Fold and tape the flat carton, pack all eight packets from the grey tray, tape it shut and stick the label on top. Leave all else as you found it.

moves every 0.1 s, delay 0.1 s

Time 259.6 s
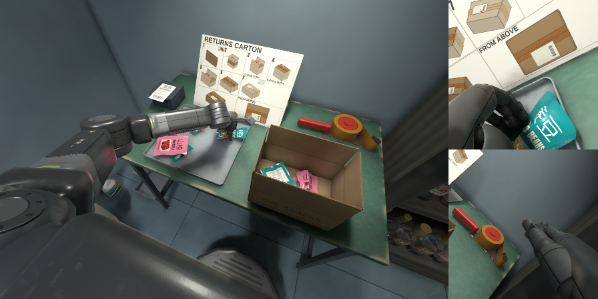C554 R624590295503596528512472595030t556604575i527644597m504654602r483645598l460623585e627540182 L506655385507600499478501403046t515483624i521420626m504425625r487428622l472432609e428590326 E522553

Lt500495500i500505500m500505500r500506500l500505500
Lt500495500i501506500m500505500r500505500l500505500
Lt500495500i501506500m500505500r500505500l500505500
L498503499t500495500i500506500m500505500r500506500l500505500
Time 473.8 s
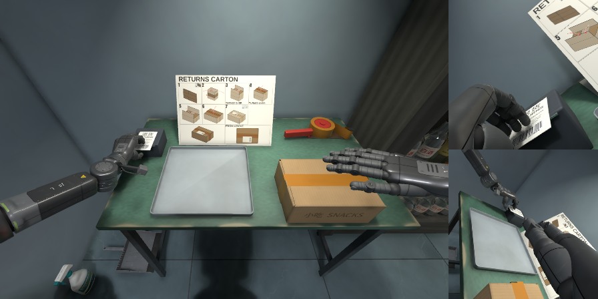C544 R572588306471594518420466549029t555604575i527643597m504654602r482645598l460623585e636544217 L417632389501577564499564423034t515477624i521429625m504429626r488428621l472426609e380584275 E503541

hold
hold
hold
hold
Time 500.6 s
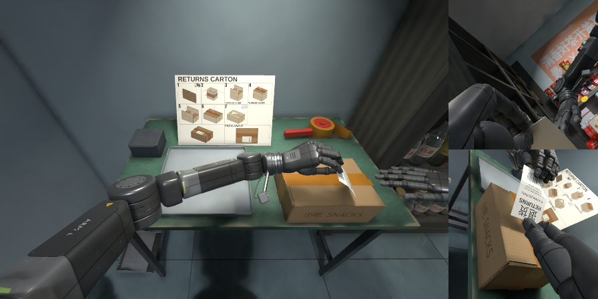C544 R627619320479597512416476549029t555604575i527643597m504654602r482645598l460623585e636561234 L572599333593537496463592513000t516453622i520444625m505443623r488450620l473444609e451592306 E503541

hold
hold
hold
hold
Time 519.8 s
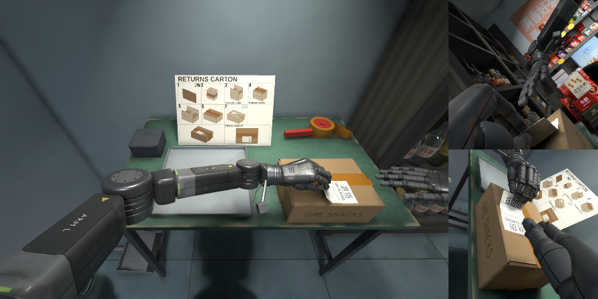C544 R627619320479597512416476549029t555604575i527643597m504654602r482645598l460623585e636561234 L570618332579562501438578509000t514454622i516444624m504444623r488449621l473444609e448589308 E503541

hold
hold
hold
hold
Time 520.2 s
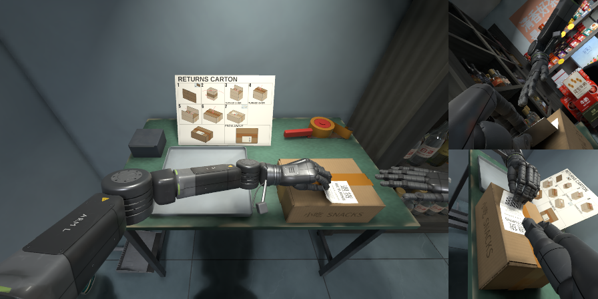C544 R627619320479597512416476549029t555604575i527643597m504654602r482645598l460623585e636561234 L570618332579562501438578509000t514454622i516444624m504444623r488449621l473444609e448589308 E503541

hold
hold
hold
hold
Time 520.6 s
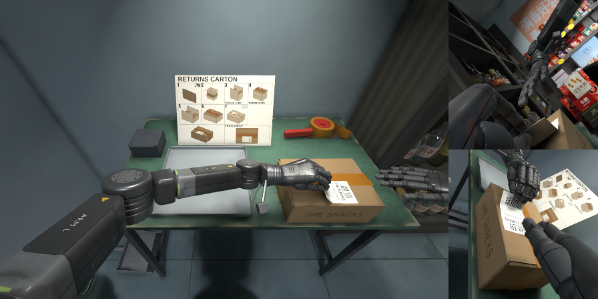C544 R627619320479597512416476549029t555604575i527643597m504654602r482645598l460623585e636561234 L570618332579562501438578509000t514454622i516444624m504444623r488449621l473444609e448589308 E503541

hold
R487505499
R475511499
R468515498
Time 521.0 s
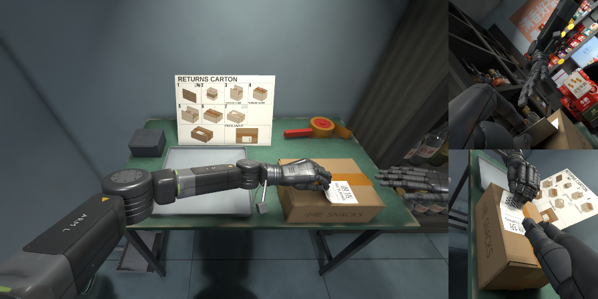C544 R625620320479597512416476549029t555604575i527643597m504654602r482645598l460623585e636561234 L570618332579562501438578509000t514454622i516444624m504444623r488449621l473444609e448589308 E503541

R469514498 Lt504480490
R471514499501499500500
R474514499
R480515499
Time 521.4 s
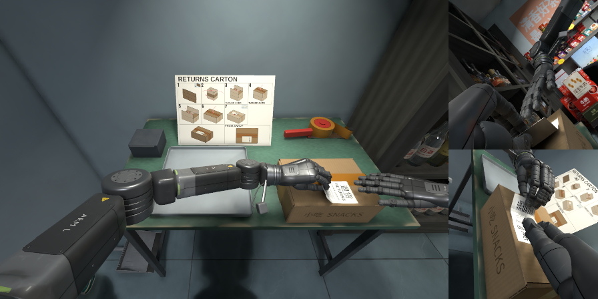C544 R613626319479597512416476548029t555604575i527643597m504654602r482645598l460623585e636561233 L570618332579562501438578509000t514454622i516444624m504444623r488449621l473444609e448589308 E503541

R486515499
R491515499
R495514499
R497514499
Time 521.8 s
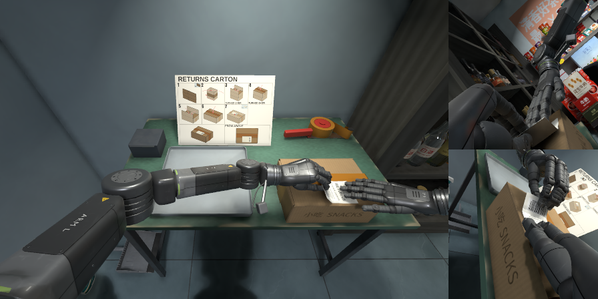C544 R607633319479597512416475548030t555604575i527643597m504654602r482645598l460623585e636564234 L570618332579562501438578509000t514454622i516444624m504444623r488449621l473444609e448589308 E503541

R497514499 Lr499500500
R497512499m500497503r500499501
Rm500496505
Rm500494506
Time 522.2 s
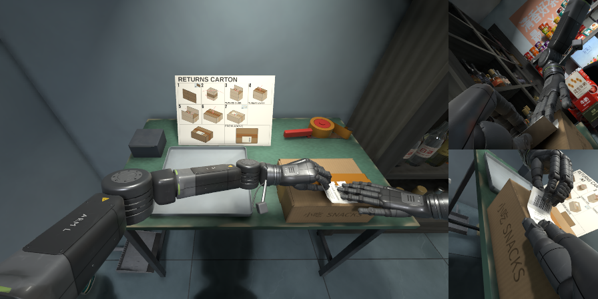C544 R606637320476596515417472547033t555604575i527646593m504658597r482648594l460623585e636566235 L570618333578562502438578509000t514454622i516444624m504444623r487449621l473444609e448589308 E503541

Rm500495506r500496505
Rm500494507r501495506
Ri500497505m500495506
Rm500495507r501494507 Lt501490496i503510496m500502499
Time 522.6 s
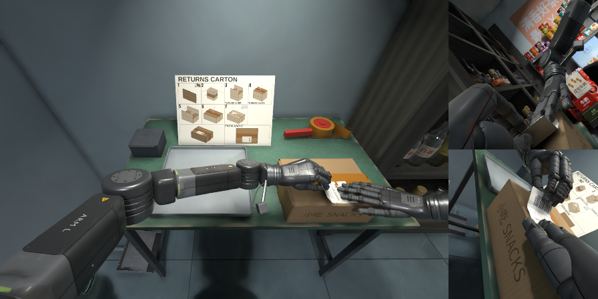C544 R606637320476596515417471547033t555604575i527646593m504657597r482648594l460623585e636566235 L570618332579562501438578509000t514454622i516444624m504444623r487449621l473444609e448589308 E503541

Ri499495507m500494507 Lt501500500i500501500m500501500
Ri499494507m500493508r500493508 Lt500501500i499499500m500499500r500499500l500499500
Ri499494507m500491510 Lt500502500i499498500m500498500r500498500l500498500
Ri499494507m500492509r500493508 Lt500502500i499498500m500497500r500497500l500497500
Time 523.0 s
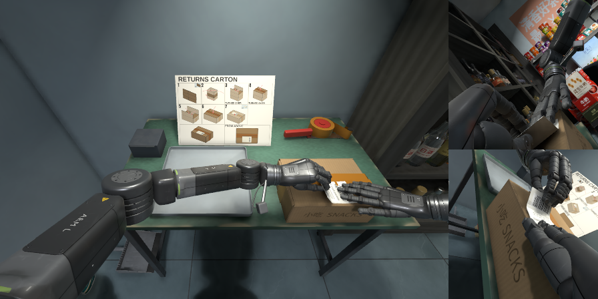C544 R606636320475596516417471547032t555604575i527645595m504656598r482646596l460623585e636566235 L570618332579562501438578509000t514455622i516443625m504443624r487449621l473444609e448589308 E503541

Ri500494506r501493507 Lt500503500i499497500m500497500r500496500l500496500
Rm500492509r501493507 Lt501511501i501496500m500495501r500490500l500493500
Lt501514501r500490501l500493500
Rm500492510 Lt501515501i503497500
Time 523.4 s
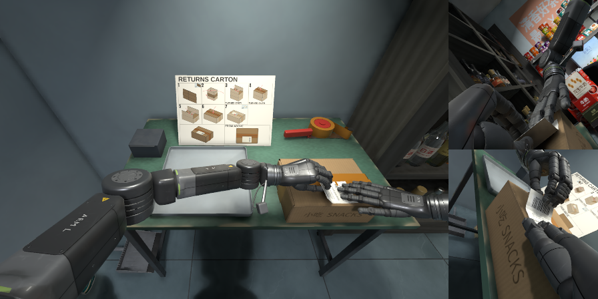C544 R606636320475595516417470547031t555604575i527644596m504655599r482645597l460623585e636566235 L570618332579562501438578509007t514461623i516439625m504439624r487441621l473438609e448589308 E503541

Rm500491510r501493507 Lt501512502i503498501m500499501r501497501
Rm500490511 Lt501508502
Rr501493507 Li502500500
Ri499495506r501493508 Lt500503501
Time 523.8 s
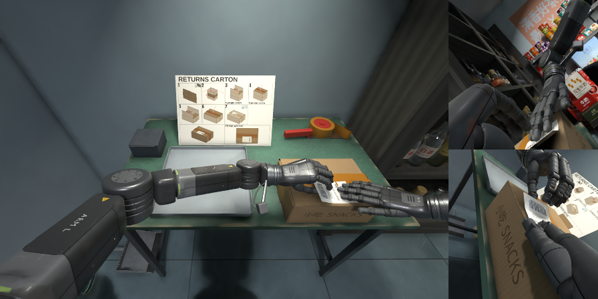C544 R606636321475595516417470547030t555604575i527644596m504655601r482644597l460623585e636566235 L570618332579562501438578509022t515473624i520436626m504437625r488436622l473434609e448589308 E503541

Rr501494507 Lt500502501
Lt500501500
L500500501
Rm501490510 Lt499500500
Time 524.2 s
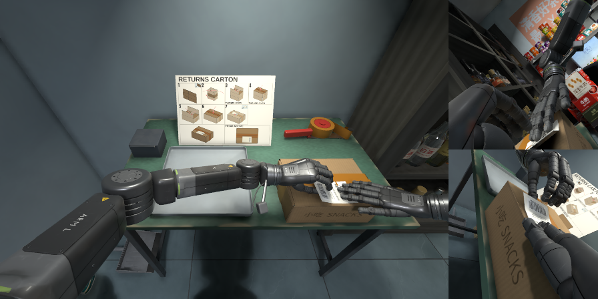C544 R606636321475595516417470547030t555604575i527644597m504654601r482645598l460623585e636566235 L570618332579562501438578509021t516473625i521437625m504437625r488436622l473434609e448589308 E503541

Rr501494506
Lt499499500
Rm501490511 Lt499498500
Rm500489511
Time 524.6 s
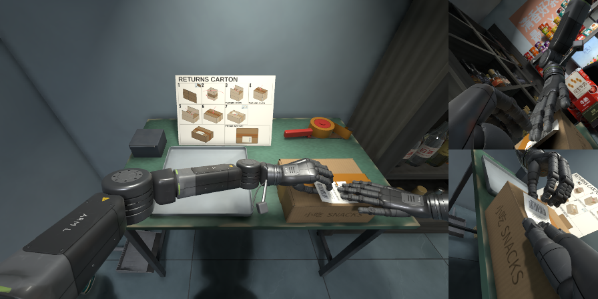C544 R606636321475595516417470547030t555604575i527643597m504654601r482644598l460623585e636566235 L570618332578562501438578509021t515473625i521437625m504437625r488436622l473434609e448589308 E503541

Lt499498500
Rm500490510
Rm501489511r501495505 Lt499499500
hold
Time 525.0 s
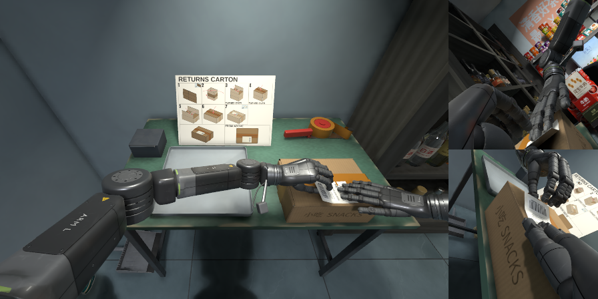C544 R606636321475595516417470547030t555604575i527643597m504654601r482644598l460623585e636566235 L570618332579562501438578509018t515470624i521437625m504437625r488436622l473434609e448589308 E503541

Lt500499500
Ri499495504
Rm500488511r501496505
hold
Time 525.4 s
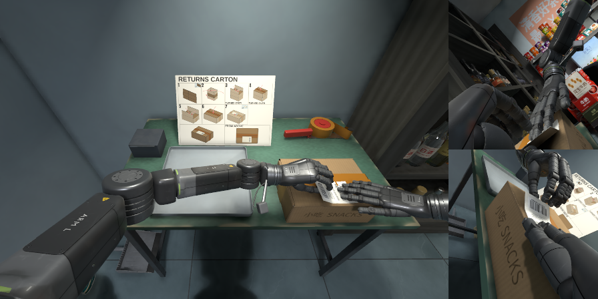C544 R606636321475595516417470547030t555604575i527643597m505654601r482644598l460623585e636566235 L570618332579562501438578509017t514470624i521437625m504437625r488436622l473434609e448589308 E503541

hold
Ri500497504m500488512
Rm500487512r500496504
Rm500487513r500497503
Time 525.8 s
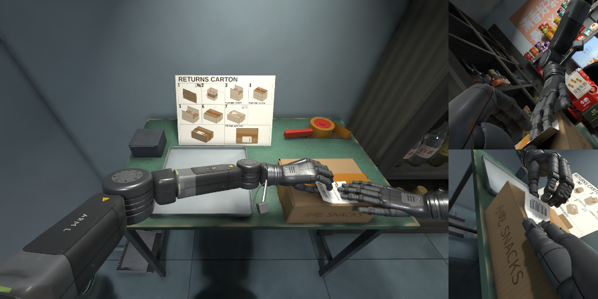C544 R606636321475595516417470547030t555604575i527643596m504654601r483645598l460623585e636566235 L570618332579562501438578509017t515469624i521437625m504437625r488436622l473434609e448589308 E503541

Ri499495506
Rr501496504
hold
hold
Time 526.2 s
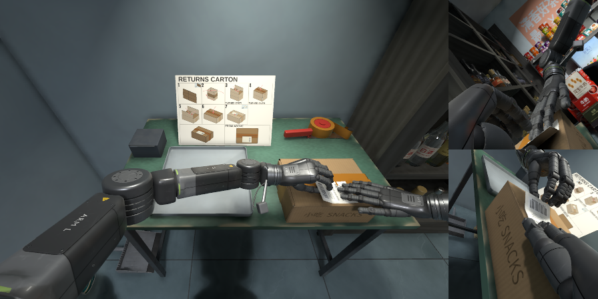C544 R606636321475595516417470547030t555604575i527643597m504654601r482645598l460623585e636566235 L570618332579562501438578509017t515469624i521437625m504437625r488436622l473434609e448589308 E503541

Ri500495505m500486514
hold
hold
hold
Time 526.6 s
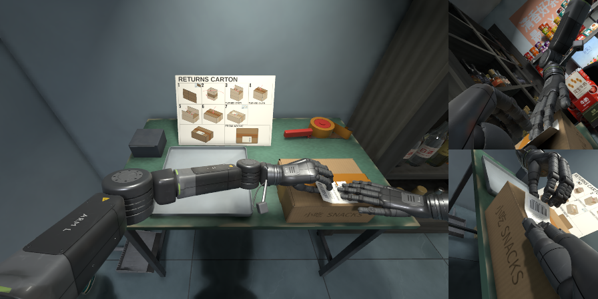C544 R606636321475595516417470547030t555604575i527643597m504654601r482644598l460623585e636566235 L570618332579562501438578509017t515469624i521437625m504437625r488436622l473434609e448589308 E503541

hold
hold
Rr500497503
Ri500496504
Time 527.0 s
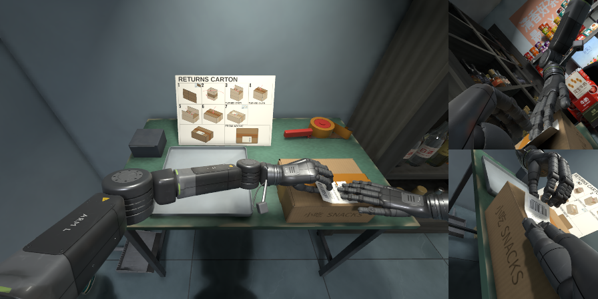C544 R606636321475595516417470547030t555604575i527643597m504654601r482644598l460623585e636566235 L570618332579562501438578509017t515469624i521437625m504437625r488436622l473434609e448589308 E503541

hold
Rm500485514
Ri500496505r501497504
hold
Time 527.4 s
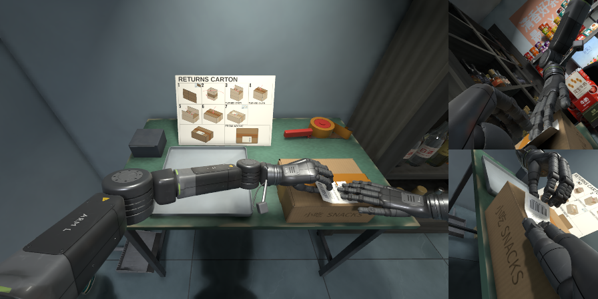C544 R606636321475595516417470547030t555604575i527643597m504654601r482644598l460623585e636566235 L570618332579562501438578509017t515469624i521437625m504437625r488436622l473434609e448589308 E503541

hold
Rr500497503
Ri500496504r500498503
hold
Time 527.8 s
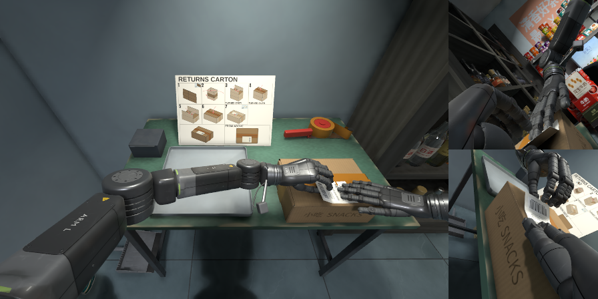C544 R606636321474595516417470547029t555604575i527643597m504654602r482644598l460623585e636566235 L570618332579562501438578509017t515469624i521437625m504437625r488436622l473434609e448589308 E503541

Rr500498502
Rm500485514
Ri500497504
Rm500485514
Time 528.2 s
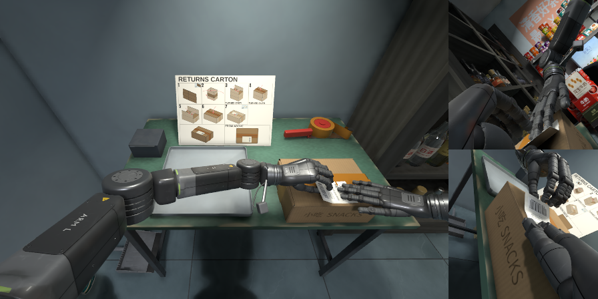C544 R606636321474595516417470547029t555604575i527643597m504653602r482644599l460623585e636566235 L570618332579562501438578509017t515469624i521437625m504437625r488436622l473434609e448589308 E503541

Ri500497503
Ri500498502r500499500
hold
Ri500497503r500499500
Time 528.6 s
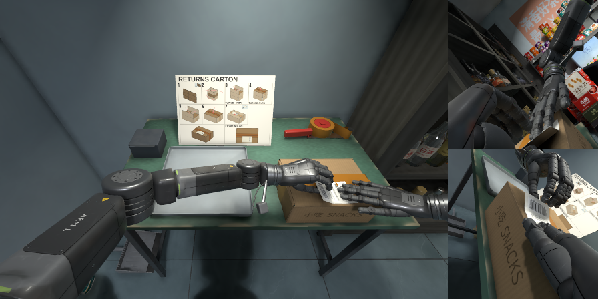C544 R606636321475595517417470547029t555604575i527643597m504653602r482644599l460623585e636566235 L570618332579562501438578509017t515469624i521437625m504437625r488436622l473434609e448589308 E503541

Rr500499499
Rr500499499
Rr500500498
Rr500501497
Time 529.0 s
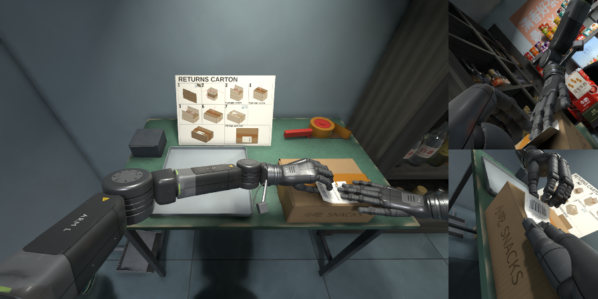C544 R606636321475595517417470547029t555604575i527643597m504653602r482644599l460623585e636566235 L570618332579562501438578509017t515469624i521437625m504437625r488436622l473434609e448589308 E503541

Ri500498502r500502496
Rr500502495
Rr500503494
Rr500503493
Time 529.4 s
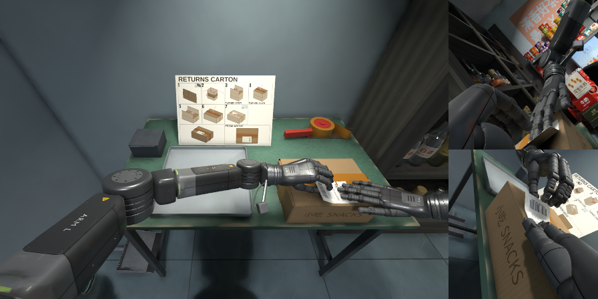C544 R606636321475595516417470547030t555604575i527644596m504654601r482646596l460623585e636566235 L570618332579562501438578509017t515469624i521437625m504437625r488436622l473434609e448589308 E503541

Rm500484515r499500500
Rm500483516r500500502
Ri500497504r500497506 L493499500
L484497500t500501500i500499500m500499500l500499500
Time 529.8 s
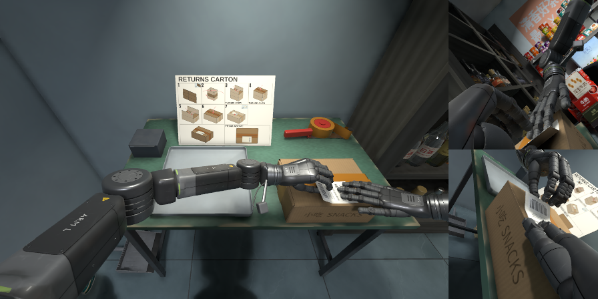C544 R606636320475595516417470547030t555604575i527644596m504654601r482647594l460623585e636566235 L570618332579562501438578509017t515469624i521437625m504437625r488436622l473434609e448589308 E503541

Rm500482516 L475492501t500506500i500494500m500494500r500494500l500494500
Rr500499501 L469487501t500511500i500489500m500489500r500489500l500489500
Rm500482516r500499501 L463480501
Rm500482516 L458475501
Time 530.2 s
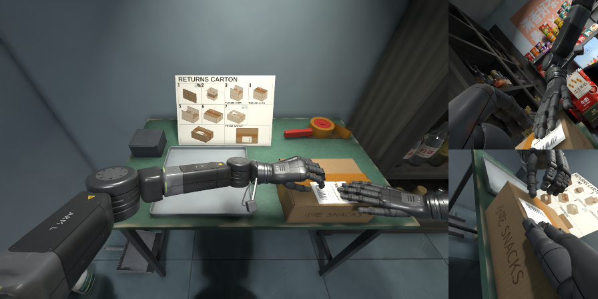C544 R606636321475595516417470547030t555604575i527644597m504654601r482646597l460623585e636566235 L560614332579562502438578509032t514477625i521429625m504429625r488429622l473427609e435586309 E503541

L454471501500499500500
Rr500499501 L453473501499498500500t501500500i500501500m500501500r500501500l500501500
Rm500482517 L454476501498494502500t501505500i500496500m500495500r500496500l500496500
L455482502497491503500t500510500i500490500m500490500r500490500l500493500
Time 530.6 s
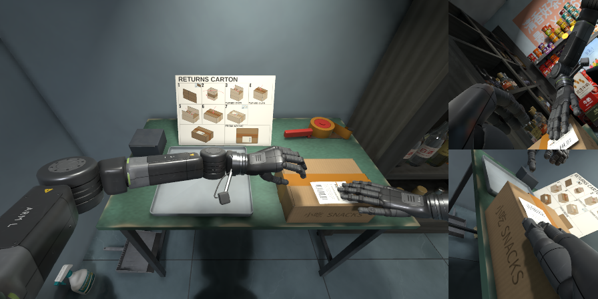C544 R606636321475595516417470547030t555604575i527644597m504654601r482645597l460623585e636566235 L544604333578562503438578508039t515480624i521426625m503426625r488425622l473424609e420580309 E503541

Ri500497503r501498501 L456487502496487504500t500510500l500490500
Rm500481517r501498502 L456491502495484505500i500493500
L457493502494483506500
Ri500497503r500498503 L456494502494482507500
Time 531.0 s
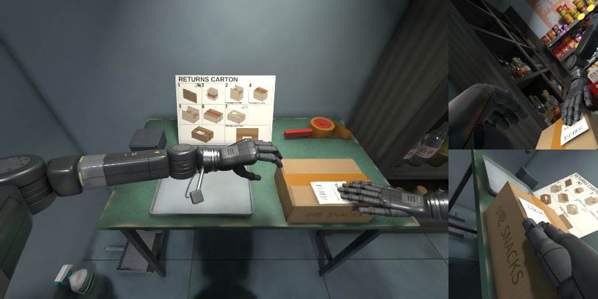C544 R607636321475595516417470547030t555604575i527643597m504654601r483645597l460623585e636566235 L526598334573567513434575493058t515490624i521417625m503417625r488416622l473414609e402573302 E503541

L457494503495482506500
Rr500499502 L457494503495482506500
Rr500499501 L458495503494482506500
L458494503494482507500
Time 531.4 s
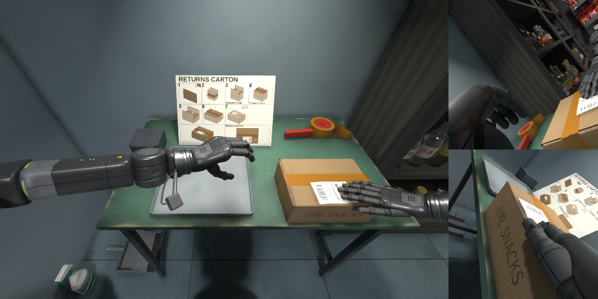C544 R607636321475595516417470547029t555604575i527643597m504654602r482645598l460623585e636566235 L507596335562574526433567470059t515490624i521416625m503416625r488416622l473413609e388566293 E503541

Rr500499500 L459494503495482507500
Rr500499501 L459494504495482506500
L458494504494482506500
Rr501498502 L458495504494482507500
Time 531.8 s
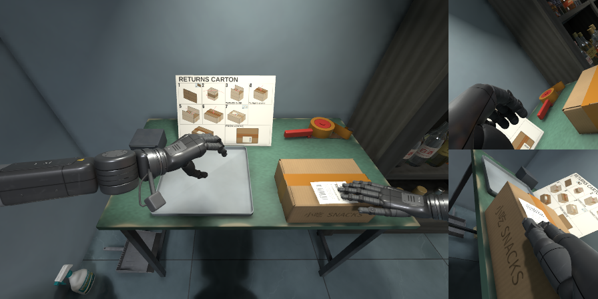C544 R607636321475595516417470547029t555604575i527643597m504654602r482645597l460623585e636566235 L490594336548581534438558448059t515490624i521416625m503416625r488416622l473413609e378559283 E503541

Rm501481516r501499501 L459495504495482507500
L459495504495482507500e487487478
Rr500498502 L458494504494482506500e489489478
L459493505494482506500e490492480
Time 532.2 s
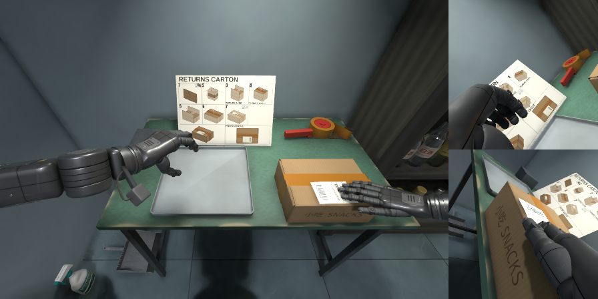C544 R607636321475595516417470547029t555604575i526643597m504653602r483644597l460623585e636566235 L472592337531587538449549429059t515490624i521416625m503416625r488416622l473413609e372554273 E503541

Rm501481517r500499501 L469496504496486505500e493494486
Rr500500501 L485498503e499497495
hold
Rr500499502
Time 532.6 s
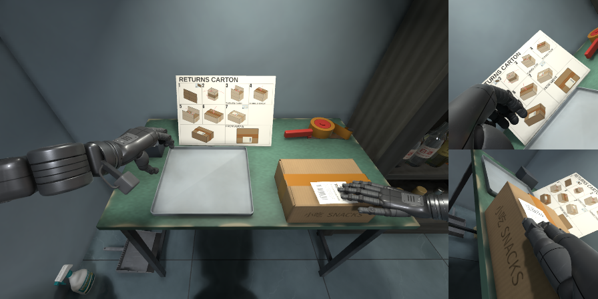C544 R607636321475595516417470547029t555604575i526643597m504653602r482645598l460623585e637566235 L459591339518591538461542418059t515490624i521416625m503416625r488416622l473413609e369551267 E503541

hold
Rr500500501
hold
Ri501498503 L501501502
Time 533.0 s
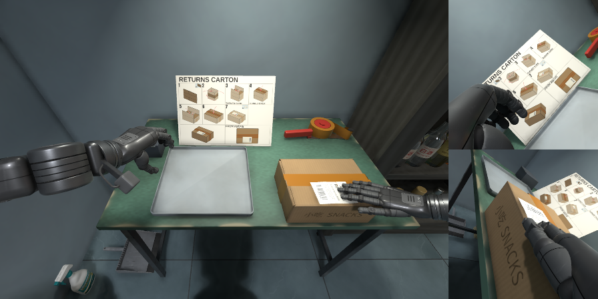C544 R607636321475595516417470547029t555604575i526643597m504653602r482645598l460623585e636566235 L459591339518591537461542418059t515490624i521416625m503416625r488416622l473413609e369551267 E503541

Rr500499501 L502501503
Ri501498502r501500500
Ri501499501r500499501
Rm501482516r500500499
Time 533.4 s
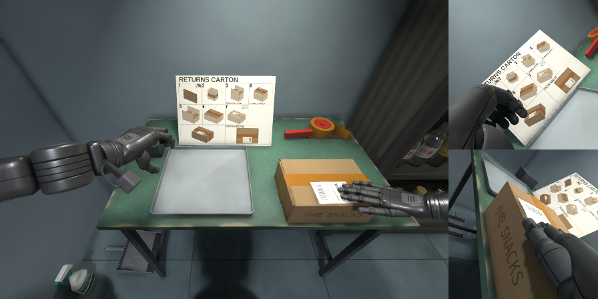C544 R607636321475595516417470547029t555604575i527643598m504653602r483644599l460623585e636566235 L459591339518591537461542418059t515490624i521416625m503416625r488416622l473413609e369551268 E503541

Ri500499502
hold
Ri500499501r500501498
Ri500496504r500501498
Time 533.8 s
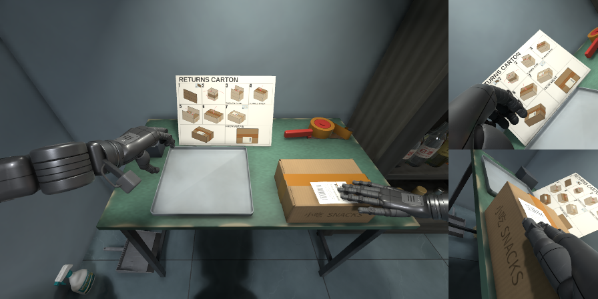C544 R607636321475595516417470547029t555604575i527644597m504653602r483644599l460623585e636566235 L459591339518591538461542418059t515490624i521416625m503416625r488416622l473413609e369551268 E503541

Ri500495505r500501498
Ri500499500r500501497
Ri500500499r500501496
Rm502483515r499502495
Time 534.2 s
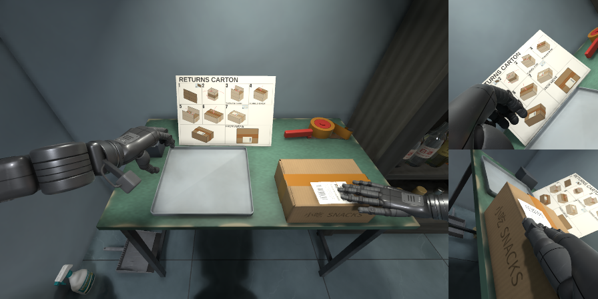C544 R607636321474595516417470547028t555604575i527642599m504652603r483644599l460623585e637566235 L459591339518591538461542418059t515490624i521416625m503416625r488416622l473413609e369551268 E503541

Ri500500498r499504493
Ri500500498r500501500
Ri500500498m502483515r500498504
Ri500500498r501497504
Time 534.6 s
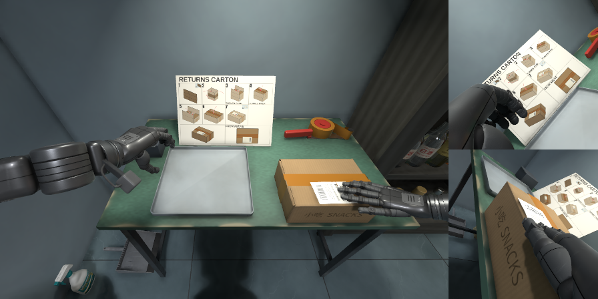C544 R607636321475595516417470547029t555604575i527643598m504653602r482648593l460623585e636566235 L459591339518591538461542418059t515490624i521416625m503416625r488416622l473413609e369551268 E503541

Ri500500497
R501504497i500501496
R500494497i500501496r500499501
R495486498i500500499r500500501
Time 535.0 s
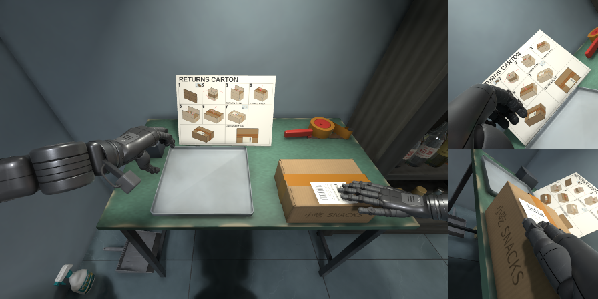C544 R607635320475596515417471547029t555604575i527643595m504653602r483645597l460623585e637565235 L459591339518591537461542418059t515490624i521416625m503416625r488416622l473413609e369551267 E503541

R486487498i500501501m502485513
R480495498
R482506498i500499503
R489514499m502499501
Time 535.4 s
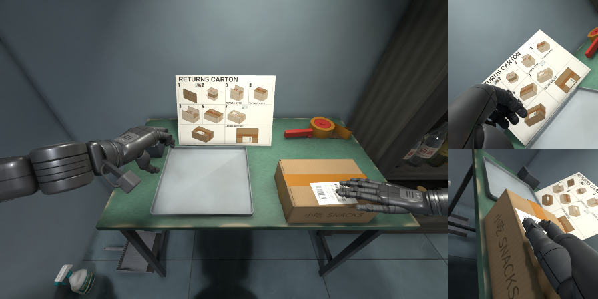C544 R602631320477596514416474548024t555604575i527645595m504641613r483645598l460623585e637563233 L459591339518591537461542418059t515490624i521416625m503416625r488416622l473413609e369551267 E503541

R494521499m502500500
R496516499m502498502
R497500499m502494506
R492488499m502492508
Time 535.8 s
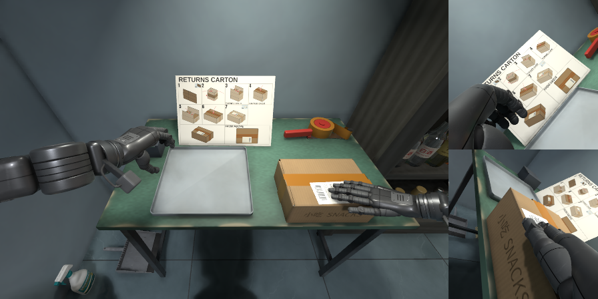C544 R599635320476596515417472548029t555604575i527643597m504653603r483645598l460623585e636566235 L459591339518591538461542418059t515490624i521416625m503416625r488416622l473413609e369551268 E503541

R482487499
R478494499m501495504
R482505500
R489513500m499505496
